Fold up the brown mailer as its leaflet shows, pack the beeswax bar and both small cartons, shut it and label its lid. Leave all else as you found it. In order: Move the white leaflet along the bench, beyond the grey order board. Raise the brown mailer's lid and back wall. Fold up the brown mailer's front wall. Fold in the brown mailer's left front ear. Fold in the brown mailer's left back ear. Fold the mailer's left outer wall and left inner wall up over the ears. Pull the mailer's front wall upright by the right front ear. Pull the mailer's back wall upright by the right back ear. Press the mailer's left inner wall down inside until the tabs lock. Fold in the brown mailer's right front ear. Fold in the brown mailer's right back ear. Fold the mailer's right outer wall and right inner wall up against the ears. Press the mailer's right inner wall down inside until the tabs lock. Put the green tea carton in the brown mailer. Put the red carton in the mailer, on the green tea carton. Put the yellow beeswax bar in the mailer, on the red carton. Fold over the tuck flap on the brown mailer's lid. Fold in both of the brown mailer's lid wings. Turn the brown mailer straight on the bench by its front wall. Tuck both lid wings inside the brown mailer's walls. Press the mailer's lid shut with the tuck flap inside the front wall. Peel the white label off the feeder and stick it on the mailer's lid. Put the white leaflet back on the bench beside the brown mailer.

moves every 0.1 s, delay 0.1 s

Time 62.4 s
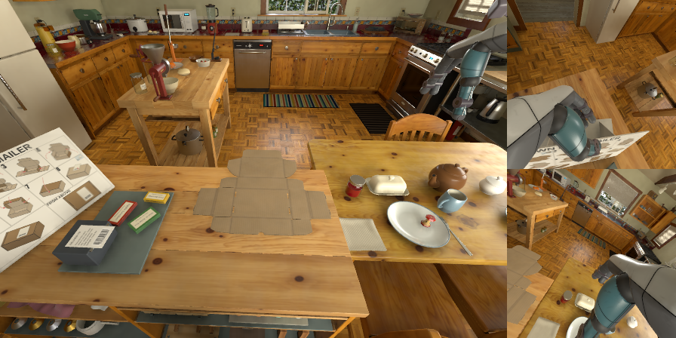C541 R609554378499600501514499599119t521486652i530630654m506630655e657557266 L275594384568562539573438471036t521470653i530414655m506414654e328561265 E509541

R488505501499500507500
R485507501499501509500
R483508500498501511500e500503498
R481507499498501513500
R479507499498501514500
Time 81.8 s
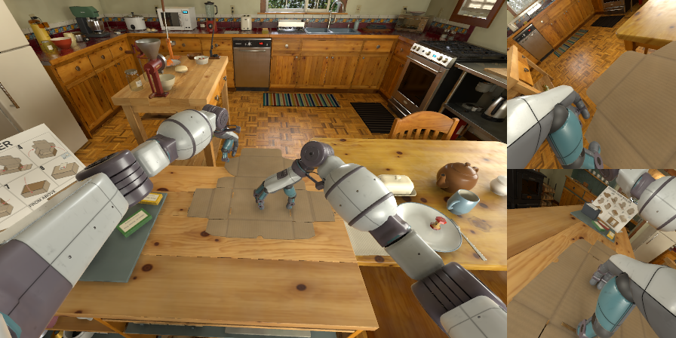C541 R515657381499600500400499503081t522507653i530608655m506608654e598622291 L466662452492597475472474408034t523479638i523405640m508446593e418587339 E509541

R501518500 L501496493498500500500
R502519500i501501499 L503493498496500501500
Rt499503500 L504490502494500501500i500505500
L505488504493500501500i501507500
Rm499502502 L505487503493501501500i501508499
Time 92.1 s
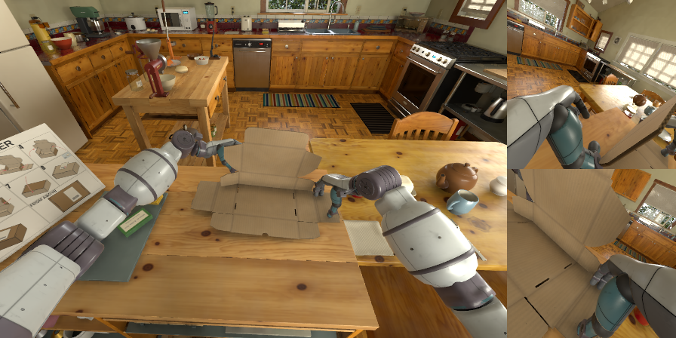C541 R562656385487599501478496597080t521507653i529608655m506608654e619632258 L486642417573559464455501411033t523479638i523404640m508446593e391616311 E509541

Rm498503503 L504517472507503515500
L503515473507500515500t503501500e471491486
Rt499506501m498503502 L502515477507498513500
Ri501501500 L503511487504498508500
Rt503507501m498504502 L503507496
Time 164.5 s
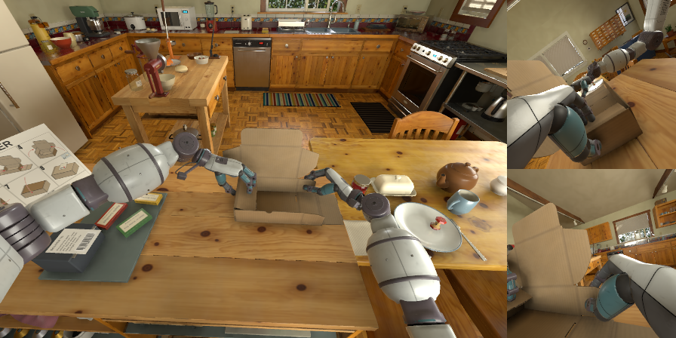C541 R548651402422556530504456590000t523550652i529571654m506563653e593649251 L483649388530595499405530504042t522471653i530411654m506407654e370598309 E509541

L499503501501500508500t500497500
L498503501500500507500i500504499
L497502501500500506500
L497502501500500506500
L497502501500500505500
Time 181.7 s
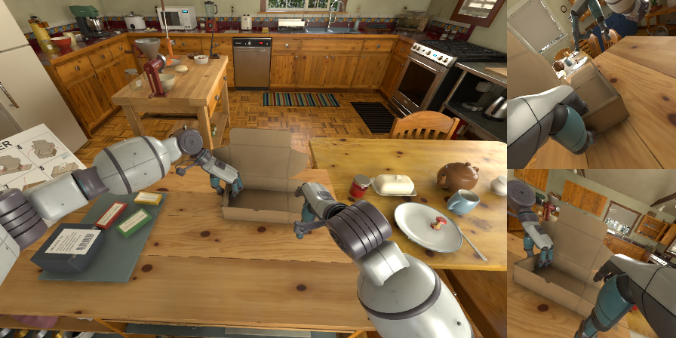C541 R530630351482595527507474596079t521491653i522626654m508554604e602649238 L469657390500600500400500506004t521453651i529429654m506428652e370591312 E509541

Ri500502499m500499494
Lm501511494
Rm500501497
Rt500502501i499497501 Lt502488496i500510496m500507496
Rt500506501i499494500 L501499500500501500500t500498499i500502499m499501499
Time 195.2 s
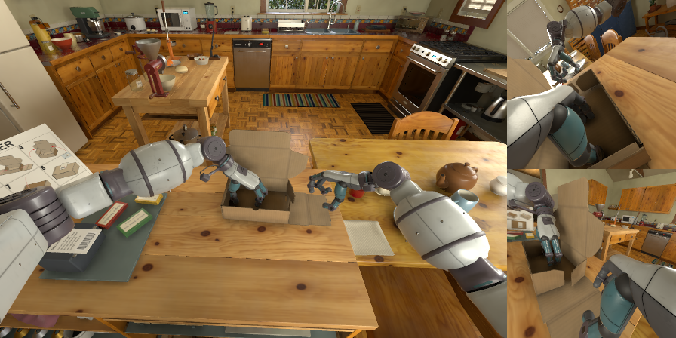C541 R555652385455589490452486586033t524521638i524595640m508554593e624624263 L488660386500600500400500508061t521482653i530401655m506401654e380595319 E509541

R492505500495517506500
R492506499496518507500
R491507499496518507500
R490508498496518507500
R489507499496517507500 Lt498489499i500504500
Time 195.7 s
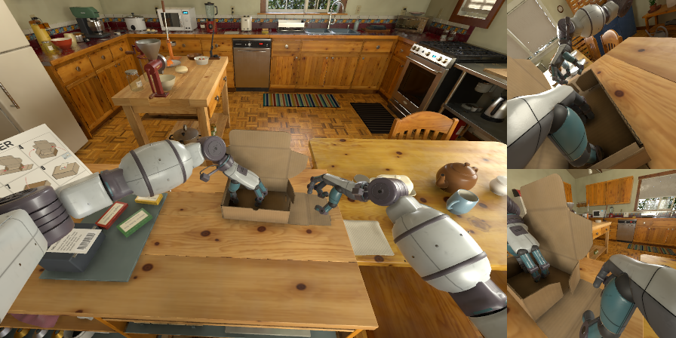C541 R550653384443582499483490598033t524521638i524595640m508554593e623629254 L488660386500600500400500508061t521483653i530401655m506402654e379595319 E509541

R488507499497516507500
R483509501497514508500
R477511503498510509500 Lt498488500
R468511507499505509500
R461511509500502507500
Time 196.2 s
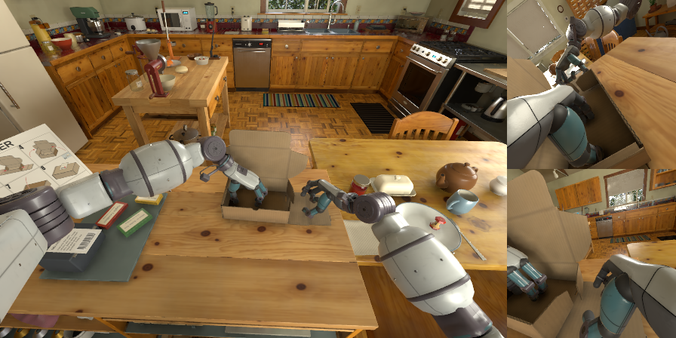C541 R540656384432573510508494599033t524521638i524595640m508554593e616638246 L488660386500600500400500508061t521483653i530402655m506402654e379595319 E509541

R458510509 Lt498488499
R460507507500500501500
R466504506
R475502504500500499500
R502497501499500494500
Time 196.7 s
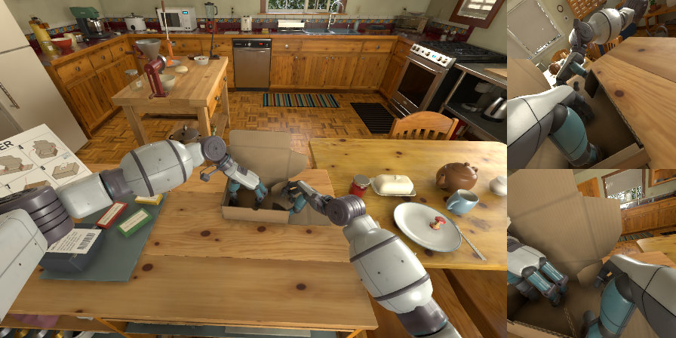C541 R521658386429569511509494599033t523521638i523594640m508554593e602646250 L488660386499600500400499508061t521483653i530402655m506402654e379595319 E509541

R530492498499500489500e526485501
R544490498500497488500i500501500e537477501
R539492498500493489500
R529494502501489490500
R521495505503487491500
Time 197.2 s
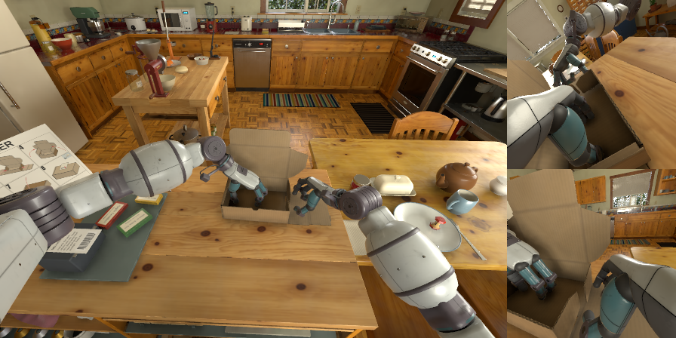C541 R535654384442581508503492600033t523521638i523595640m508554593e612639251 L488660386499600500400499508060t521482653i530402655m506402654e379595319 E509541

R515498506504484493500
R512498506504483494500
R512497507504483493500
R511497507504482493500 Li500505500
R511498508504482494500
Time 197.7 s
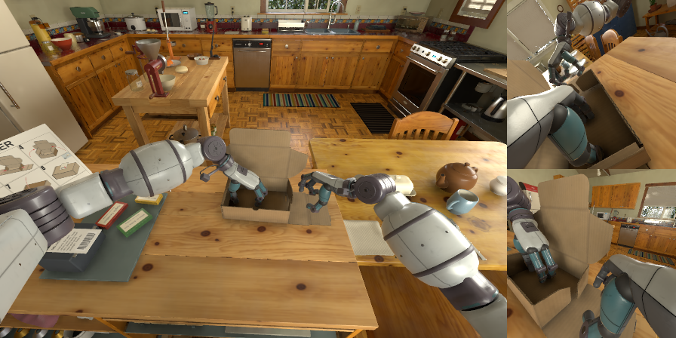C541 R543651385453588500473485595033t523521638i524595640m508554593e622628258 L488660386499600500400499508060t521482653i530401655m506402654e379595319 E509541

R510499507504482494500
R510499506504483494500
R510499505505483494500
R510501504505482495500 Lt499488499
R510503503505482495500
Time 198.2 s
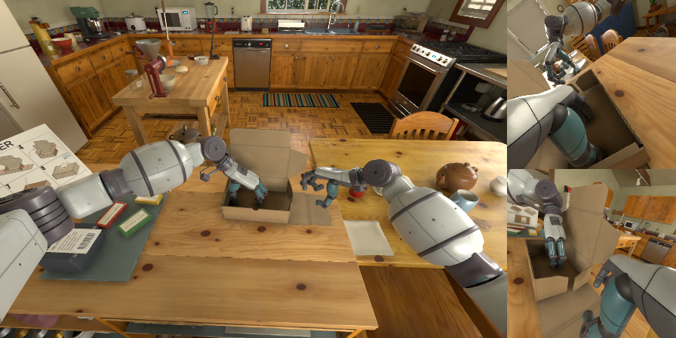C541 R549650387464593495442482580033t523521638i524595640m508554593e625621265 L488660386499600500400499508060t521482653i530402655m506402654e380595319 E509541

R510505502505483495500
R509507500505483496500
R509508498506482497500
R509509497506482497500
R510511497506482497500
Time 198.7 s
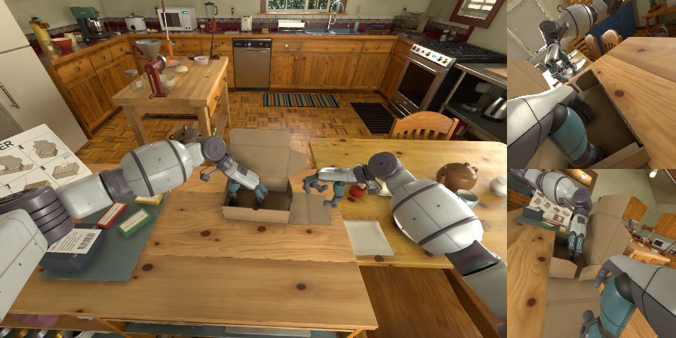C541 R554652385473596497419479554033t523521638i524595640m508554593e624619270 L488660386499600500400499508060t521482653i530402655m506402654e380595319 E509541

R509512496506482498500
R509511496506482498500
R509511496506482497500
R509510497506482497500
R509511497505483497500 Lt500488499
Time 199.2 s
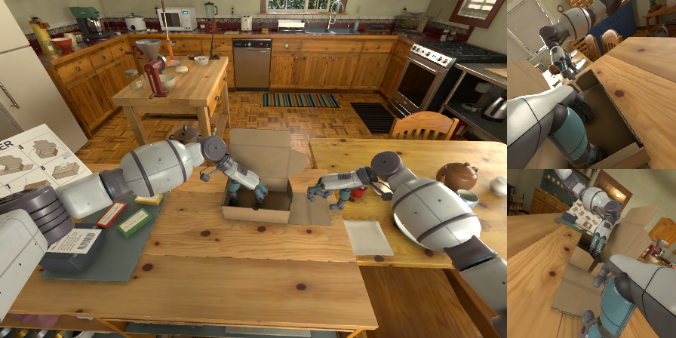C541 R559656382477597500406478525033t523521638i524595640m508554593e623618272 L488660386499600500400499508060t521482653i530402655m506402654e379595319 E509541

R506508499503490498500 Li500506500
hold
R500502502499499500500
hold
hold
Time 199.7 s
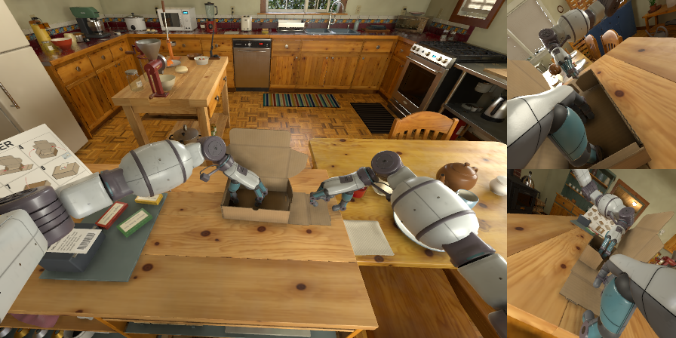C541 R561658381479598502403479509033t523521638i524595640m508554593e623617274 L488660386500600500400500508061t522483653i530402655m506402654e380595319 E509541

hold
R500505503 Li500506499
R500506503
R500507503
R501506503 Li500504500
R500507502 Li500503500
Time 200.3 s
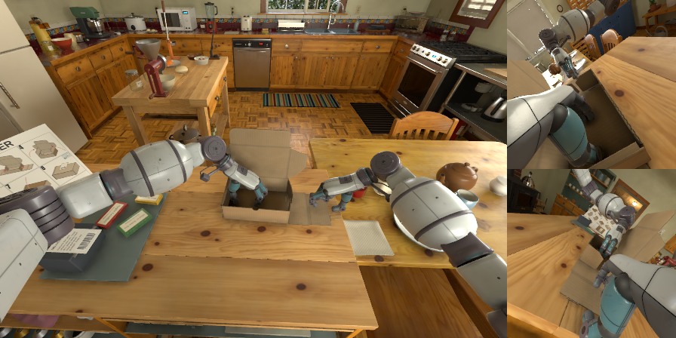C541 R561659381479598502403479509033t523521638i524595640m508554593e622617274 L488660386499600500400499508059t522482653i530404654m506401654e380595319 E509541

R500507502
R500502503 Li500502500
hold
R500502503 Li500501500
hold
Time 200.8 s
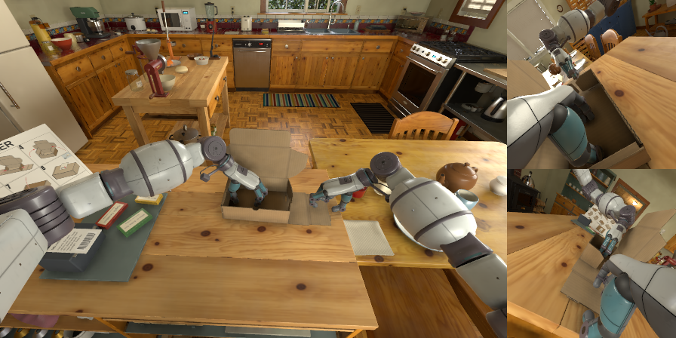C541 R561660381480598502403479509033t523521638i524595640m508554593e622617274 L488660386499600500400499508059t522482653i530404654m506401654e380595319 E509541

Lt500488499
Li500500501
Lm500501501
R499503502
R497503502 Li500499500
R496503503
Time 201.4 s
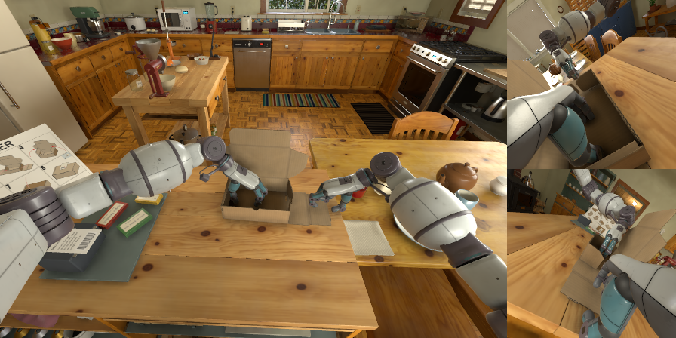C541 R561660381479598502403479509033t523521638i524595640m508554593e622618274 L488660386500600500400500508059t522482653i530404655m506401655e380595319 E509541

R496503503
R496503503 Lm500502500
R496503503 Li500498501
R496503503
R496503503 L500522500t500489500
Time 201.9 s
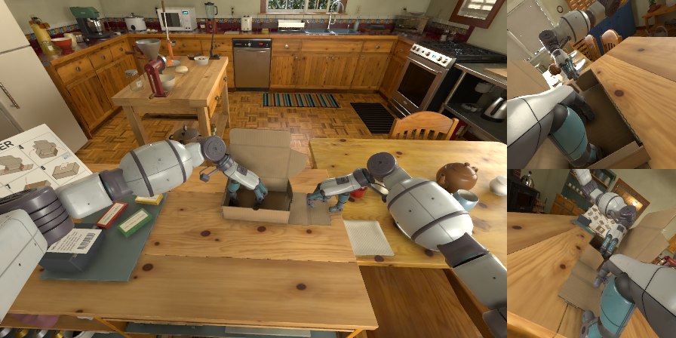C541 R559660381479598502403479509033t523521638i524595640m508554593e621618275 L488660386500600500400500508059t522482653i530403655m506401655e379595319 E509541

R496503503 Li500497500
R496503503
R495504504 Lm500499500
R500503503t500501500
Rt500502500 Lt499490499i499496500m500498500
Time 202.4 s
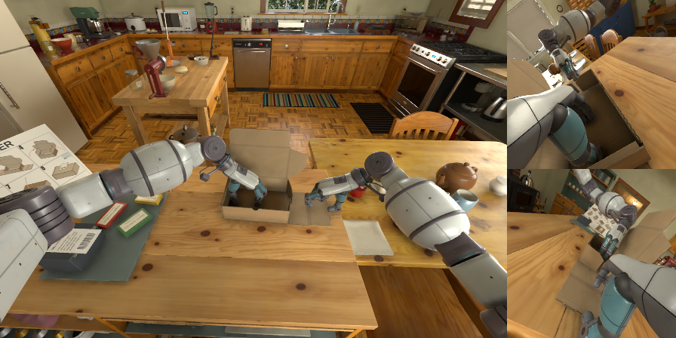C541 R557659381480598502402480509035t524519638i524595640m508554593e620618275 L488660386499600500400499508058t522482653i530403654m506403654e379595319 E509541

hold
Rt500502500 Lm500498500
Lt499492500
Li500497501
R500504503
R499503502 Li500496501
R497502502 Lt500492500
R498497502500500505500
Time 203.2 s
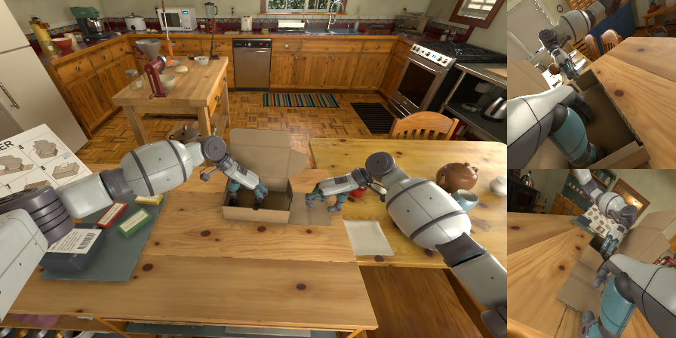C541 R557659381480598502403480509034t523520639i524595640m508554593e621618275 L488660386499600500400499508059t522482653i530403655m506401654e380595319 E509541

R500492502501500511500t500503499 Lt499493500m500501500
R501491502501500515500 Li499495501
R501491502501500516500 Li499494501
R501491503501500516500t501504498
R500491503501500515500
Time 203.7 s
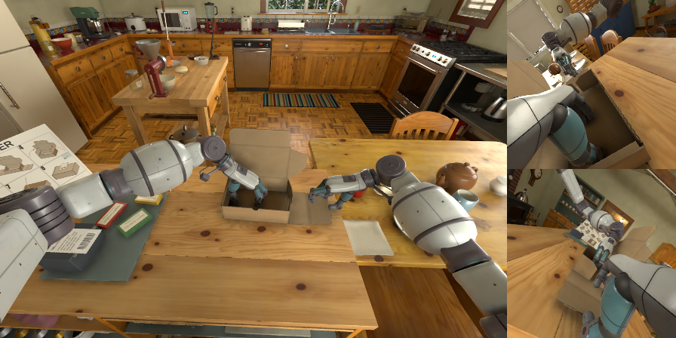C541 R557654381460592504409460508034t522520639i524595640m508554593e620621272 L488660386499600500400499509059t522482653i530404655m506402654e379595319 E509541

R499495503500500511500 Li500493500
Lt499493500
Rt501502500 Lt499494500i500492500
hold
R497502503500500501500
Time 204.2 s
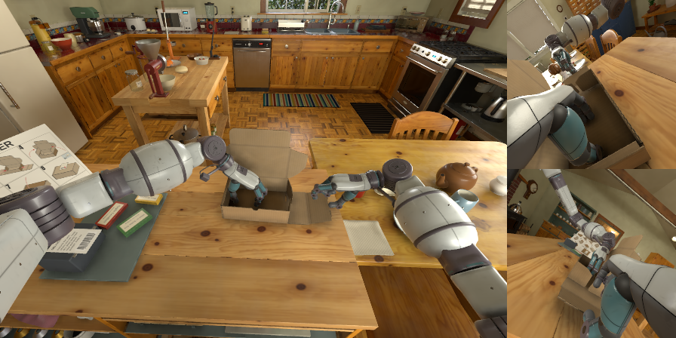C541 R557651381449586505414449507033t523522638i524595640m508554593e618624271 L488660386499600500400499509059t522482653i530403654m506402654e379595319 E509541

R496497503500500503500
R495491503500500506500 Li499492500
R489482504500500506500
R483475505500500504500 Lt499495500i500492501
R475470506t502502500e499496505
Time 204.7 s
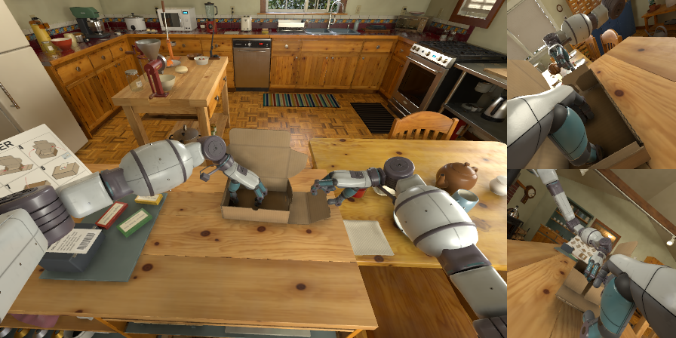C541 R555644381444583505417444507033t523521638i524595640m508554593e617624271 L488660386499600500400499509060t522482653i529401654m506402654e379595319 E509541

R471470506e499496507 Li500494501m500499501
R467473506e495498509 Lm500499500
R465477506t501502501e492500510 Lt499496500
R463480507e489500511
R462484507e487501511 Li500495500
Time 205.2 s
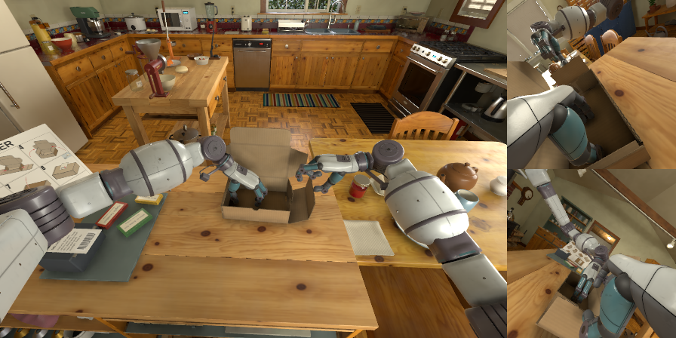C541 R541630382444583505418444507033t524521638i524595640m508554593e616622276 L488660386500600500400500508060t522481653i530401655m506401654e380595319 E509541

R460490507t500501500e485503512 Lt499496500
R458496508e484505512
R458505507499500497500t499500500e484503513 Lt499497500
R461513507499501493500e485499514 Li500495500
R491507505500501497500t499499500
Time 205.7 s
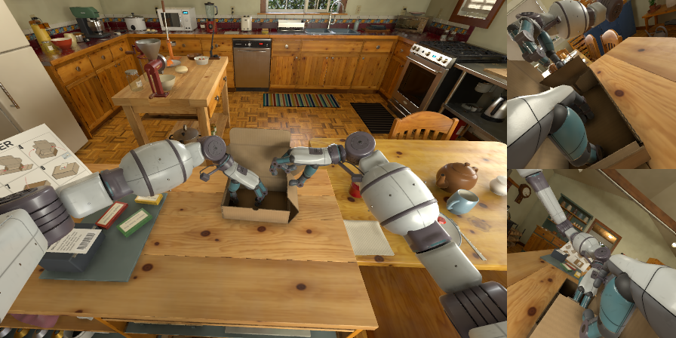C541 R519625384445584505417445507032t524523638i524595640m508554593e608623283 L488660386499600500400499508060t522482653i530401655m506401654e380595319 E509541

R528498500501500505500
R554498497500500507500 Lt498497500i500496500m500501500
R558504497500500505500t499499500 Li500497500
R556510498t500499500 Li500497501
R554514498499500499500e522492486
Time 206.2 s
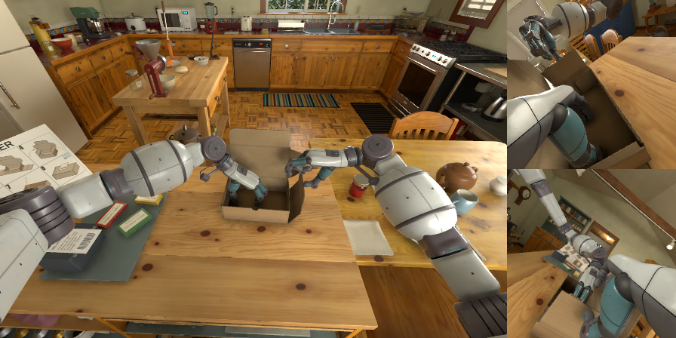C541 R531625383443582506418443507033t523521638i524595640m508554593e612623279 L488660386499600500400499508061t522483653i530401654m506402654e379595319 E509541

R554515499499500497500e523489488 Lt498496501
R554517499499500495500
R551522501498500491500 Li501497501
R548527505498499487500
R545530507498499484500
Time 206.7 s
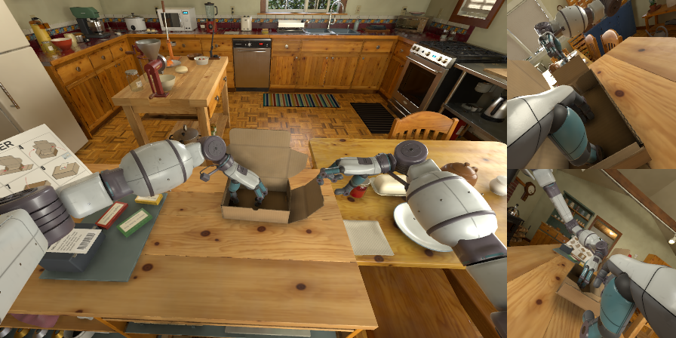C541 R562634381451587505413451508033t523521638i524595640m508554593e622618273 L488660386499600500400499508060t522483654i530402655m506402654e379595319 E509541

R543531508498500483500
R530522506498500488500
R513510504 Li500496500
R502504503499500498500
hold
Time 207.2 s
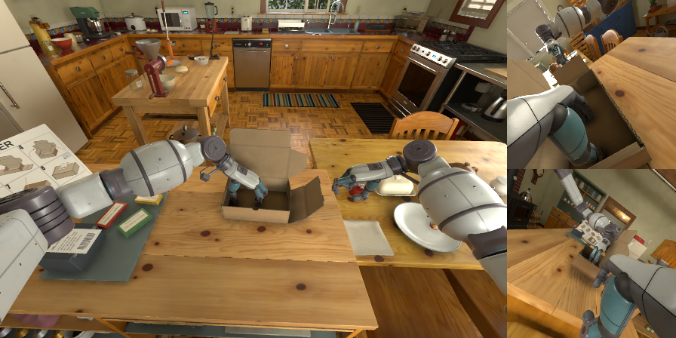C541 R577644383468595503406468508033t523521638i524595640m508554593e626612274 L488660386499600500400499508060t522482654i530402655m506402654e379595319 E509541

R499502503 Lt498496500
Rt500498502i500503504m500500503
R500503503500500500500t501490509i501513511m499504521
Rt501479514i503525514m498527549
Rt498472511i505528509m498554554 Lt498497499
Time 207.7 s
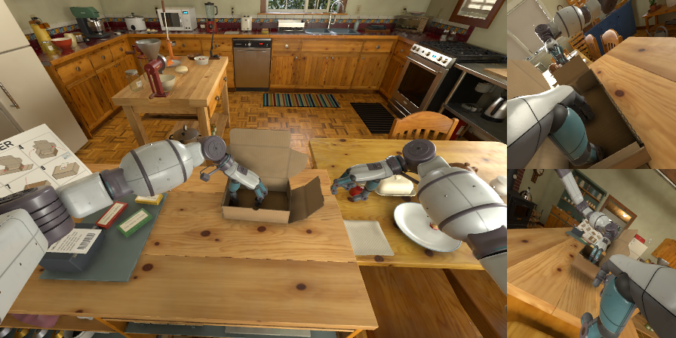C541 R577644383469595503405468508045t524514645i524605649m508555607e627612274 L488660386499600500400499508060t522482654i530402655m506402654e380595319 E509541

Rt497478505i506516503m499564538
Rt500488500m499548513
Rt500495499i502502500m500526501 Li500496500
Ri500502499m500512499
hold
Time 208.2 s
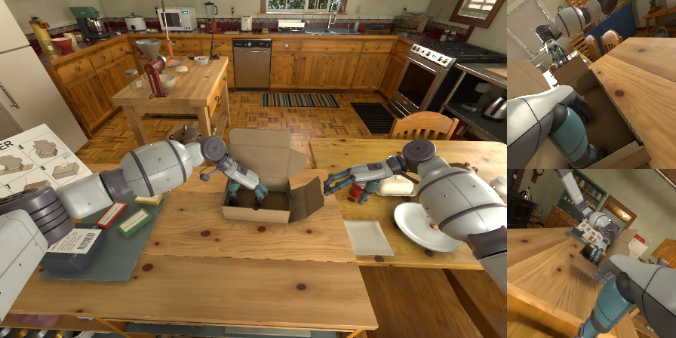C541 R577644383469595503405468508119t522487652i530628654m506627655e627612274 L488660386500600500400500508061t522483652i530401655m506402654e380595319 E509541

Rm500502500 Lt498496501i501497500
R499502503t499502501i501500500m500497500
R495502503500500503500t499505501i500497500m500493500 Lt497496501m500499500
R487502503500500506500t500508501i500494499m500491500
R476502504501500511500t500510501i500494499m500490500e491511499
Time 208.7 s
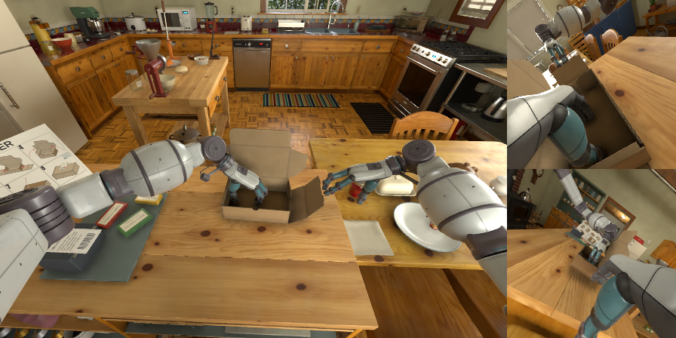C541 R576644383467594504406467508116t521488652i530622656m506627655e626613274 L488660386499600500400499508060t522483653i530401654m506402654e380595319 E509541

R466501506501501515500t500511500m500489500 Li500498501m500499501
R462500507501501516500t500508500i500495499m500489500
R461501507501500516500i500493500m500489500
R462500507502500517500t500502499i500490500m500490500
R462501507501500516500t500505500i500490500m500490500
